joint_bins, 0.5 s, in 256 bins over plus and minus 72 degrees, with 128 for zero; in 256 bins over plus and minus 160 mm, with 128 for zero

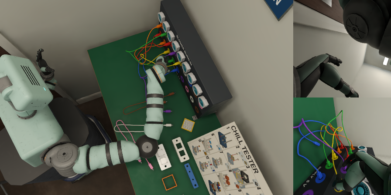R joints 92 51 -59 84 81 -60 -11, 712 -98 943, 61 -20 -76, 31 95 0, 15, tips 15 20 90, 14 58 91, 5 36 60. L joints -30 24 -18 144 0 80 27, 238 229 1001, 48 -50 72, -5 -83 -55, 81, tips 13 10 103, 18 -89 104, 3 -90 105. Torso joints 137. Base. Camera 349 -425 1875, 18 25 -95, 81 -58 0

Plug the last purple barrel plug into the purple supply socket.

106 159 132 166 109 130 156 46 128 128 128 128 128 128 128 128 128 128 128 128 128 128 128 128 255 128 128 128 128 128 128 128 128 128 128 128 128 128
